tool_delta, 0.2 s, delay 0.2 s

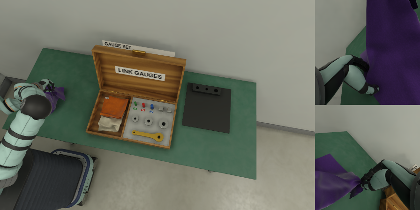R -613 949 465, 0 100 0, 20 0 98, 0, tips 12 30 105, 18 40 105, 1 42 106. L -774 1094 445, 0 100 0, -10 0 -100, 51, tips 13 -8 104, 18 -70 105, 3 -72 105. Base. Camera 1107, 0 93 36, 100 0 0

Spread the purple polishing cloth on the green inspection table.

R500500500t504528487i497483491m503491495 L499500501500500500487t500493500i500508500m501507500 B500500500
